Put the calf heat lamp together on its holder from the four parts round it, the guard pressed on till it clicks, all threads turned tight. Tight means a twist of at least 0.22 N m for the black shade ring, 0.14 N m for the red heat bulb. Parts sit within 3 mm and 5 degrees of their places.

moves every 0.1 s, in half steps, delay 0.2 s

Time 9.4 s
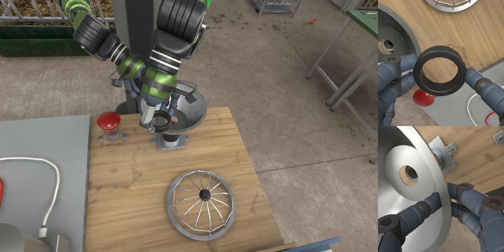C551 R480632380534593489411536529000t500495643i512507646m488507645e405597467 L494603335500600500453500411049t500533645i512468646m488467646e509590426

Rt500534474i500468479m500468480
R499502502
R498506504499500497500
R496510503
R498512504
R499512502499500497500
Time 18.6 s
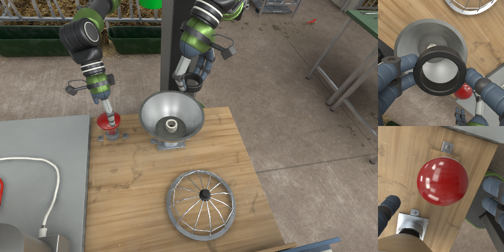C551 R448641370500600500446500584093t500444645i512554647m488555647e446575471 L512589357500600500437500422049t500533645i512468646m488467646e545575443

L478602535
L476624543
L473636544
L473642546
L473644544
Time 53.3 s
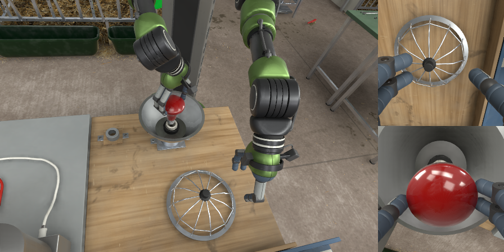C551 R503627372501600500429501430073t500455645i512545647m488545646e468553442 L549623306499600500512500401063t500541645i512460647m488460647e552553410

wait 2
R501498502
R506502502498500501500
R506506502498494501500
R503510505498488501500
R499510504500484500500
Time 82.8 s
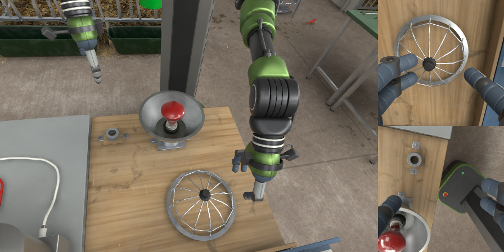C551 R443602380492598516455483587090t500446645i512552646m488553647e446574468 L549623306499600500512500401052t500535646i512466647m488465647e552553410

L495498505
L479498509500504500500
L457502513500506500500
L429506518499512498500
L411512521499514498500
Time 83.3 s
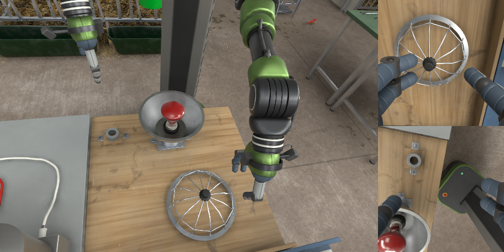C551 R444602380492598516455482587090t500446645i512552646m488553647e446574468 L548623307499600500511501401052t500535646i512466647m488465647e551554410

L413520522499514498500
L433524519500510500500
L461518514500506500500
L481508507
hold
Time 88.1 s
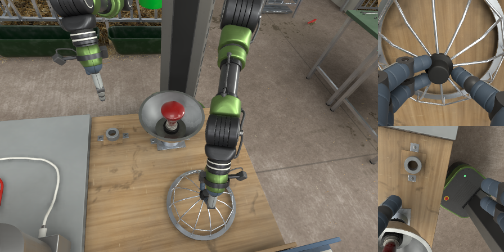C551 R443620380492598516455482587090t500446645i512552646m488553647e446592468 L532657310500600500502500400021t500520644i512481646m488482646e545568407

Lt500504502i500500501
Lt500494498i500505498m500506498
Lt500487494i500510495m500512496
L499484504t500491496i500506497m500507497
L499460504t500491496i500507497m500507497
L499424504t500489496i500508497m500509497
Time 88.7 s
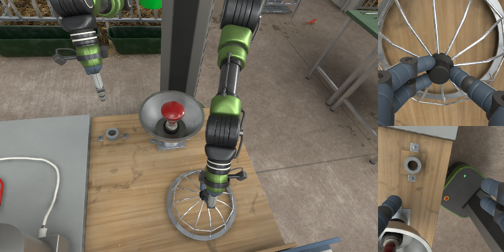C551 R443620380492598516455482587090t500446645i512552646m488553647e446592468 L532657310500600500502500400015t500516644i512485646m488484646e545568407

L499386504500498500500t500488495i500510496m500511496
L499354504500496500500t500487495i500511496
L499338504500494500500t500485493i500513495m500513495
L494338515t500483492i500514494m500515494
L488346530m500516494
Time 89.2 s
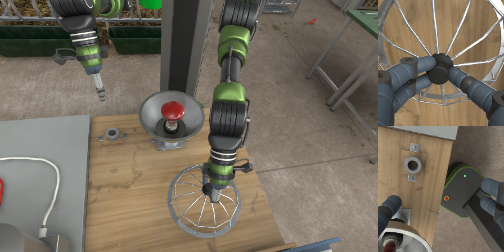C551 R443620380492598516455482587090t500446645i512552646m488553647e446592468 L532639310500600500503500400013t500515644i512486645m488484646e545575414

L473368561t500482492i500516494m500517493
L455396595502502499500
L441422625502506499500
L434438642502510499500
L430444647502512501500
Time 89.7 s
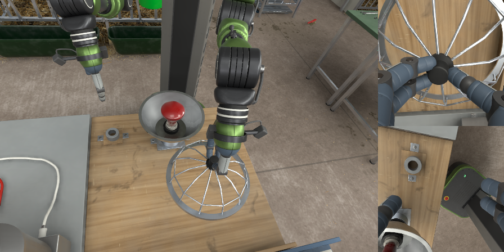C551 R443620380492598516455482587090t500446645i512552646m488553647e446592468 L529613317500600499504500400012t500515643i512486645m488484646e544578418

L430448649502512501500
L430448649502514501500
L430450649502516501500
L433460643502518501500
L439478632502516501500
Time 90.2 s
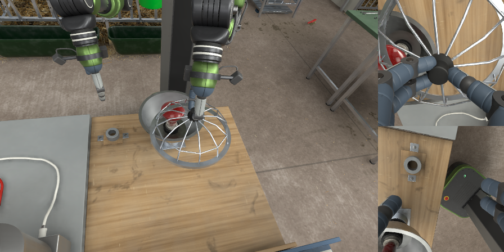C551 R443620380492598516455482587090t500446645i512552646m488553647e446592468 L514600349500600500496499400012t500515643i512486646m488484646e540590438

R501498502 L452512605502514499500
L468554570
L484578537
L494578515
L498558506
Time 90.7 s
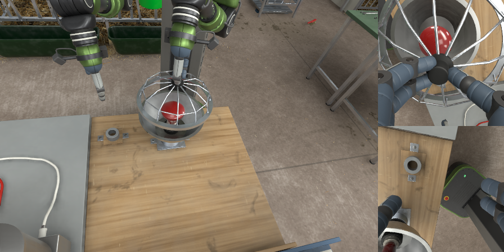C551 R443620380492598516455482587090t500446645i512552646m488553647e446592468 L504599370500600500487500401012t500515643i512486646m488484646e540595449

hold
hold
hold
L501500502
hold
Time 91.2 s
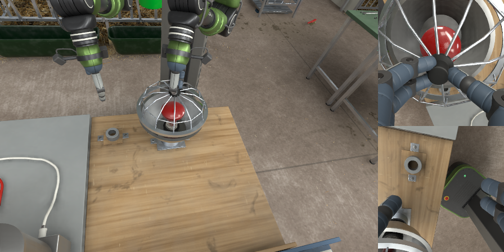C551 R443620380492598516455482587090t500446645i512552646m488553647e446592468 L503611372500600501486501401012t500515643i512486646m488484646e542597455

L501502502t500483493m500517493
L502516501506500500500
L501532498510500501500
L501540498510500501500
L500540500
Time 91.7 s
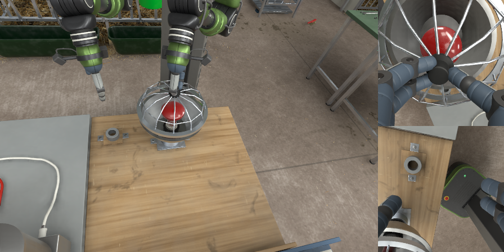C551 R443620380492598516455482587090t500446645i512552646m488553647e446592468 L503613372500600503486503401013t500515644i512486646m488484646e543597455

L501532502
L501524502
L501518502500500500500
L501518502
L501524502
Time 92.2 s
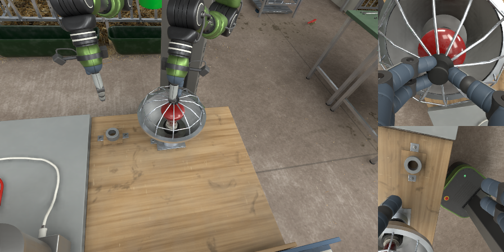C551 R443620380492598516455482587090t500446645i512552646m488553647e446592468 L503619371500600506486505401012t500515644i512487645m488484645e543597455

L501528502
L501532502t500482491i500514494m500516494
L501536502
hold
hold
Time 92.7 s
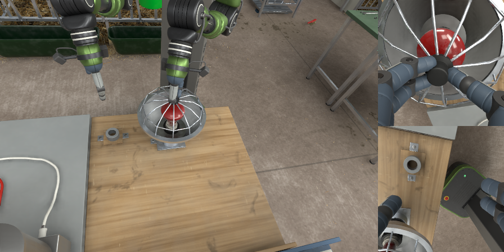C551 R443620380492598516455482587090t500446645i512552646m488553647e446592468 L503620371500600505486505401012t500514642i512486645m488484645e543597455

L503532505
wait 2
L503522505
L503512505
L503504505
L503498505
L503496505
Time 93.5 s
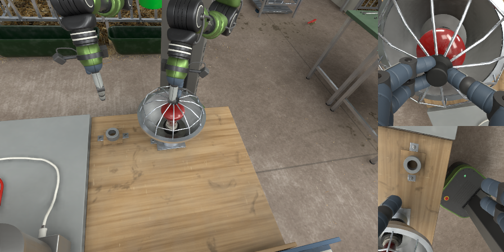C551 R443620380492598516455482587090t500446645i512552646m488553647e446592467 L503620371500600506486505401012t500513642i512486644m488483645e543597455

L503494505
hold
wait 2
Lt500491497i500508498m500509498
L501490502t500499500i500499500m500500501
L501476502t500501500i500499500m500499500
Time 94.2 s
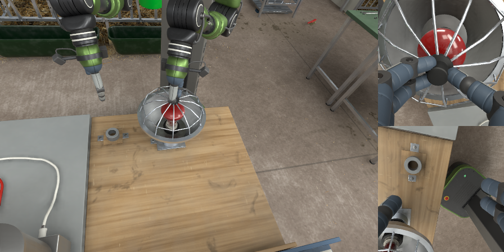C551 R443620380492598516455482587090t500446645i512552646m488553647e446592468 L503619371500600506486506401012t500514642i512486645m488483646e543597455

L505458504t500502499i500497499m500497499
L520442501500496500500t500503499i500497499m500497499
L541436503500492500500t500509501i500490501m500492500
L572436501500484500500t500517502i500482501m500485500
L598438500500478500500t500515502i500484501m500486500
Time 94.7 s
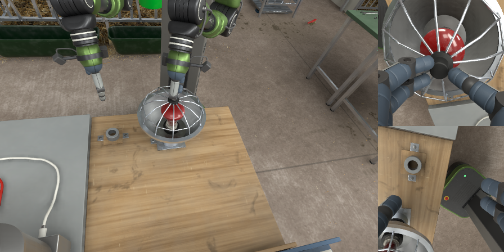C551 R443620380492598516455482587090t500446645i512552646m488553647e446592468 L505613371500600506487506401020t500518642i512482645m488480646e543597453

L614444500500472500500t500511501m500491500
L616452501501472498500t500505501
L597464502501476498500
L574474502501482498500
L543484503t500501500
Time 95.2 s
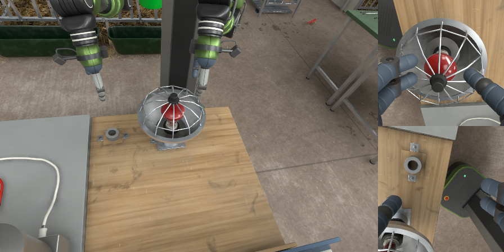C551 R443620380492598516455482587090t500446645i512552646m488553647e446592468 L525602371499600506503506400053t500536645i512466646m488465646e547597451

hold
hold
L501500502
hold
hold
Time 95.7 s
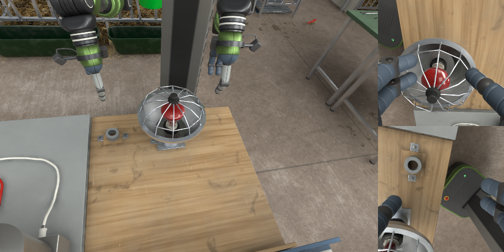C551 R443620380492598516455482587090t500446645i512552646m488553647e446592468 L532599371499600506509506401054t500537645i512465646m488465646e548596451

hold
hold
L500500500
hold
L500500500
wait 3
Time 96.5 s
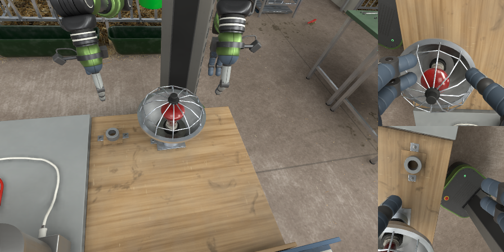C551 R443620380492598516455482587090t500446645i512552646m488553647e446592468 L532599371499600506509506401054t500537645i512465646m488465646e548596450

hold
hold
hold
hold
hold
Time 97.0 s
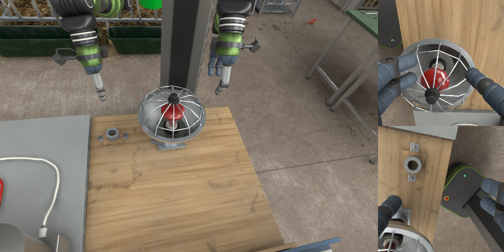C551 R443620380492598516455482587090t500446645i512552646m488553647e446592468 L532600371499600506509506401054t500537645i512465646m488465646e548596451

done
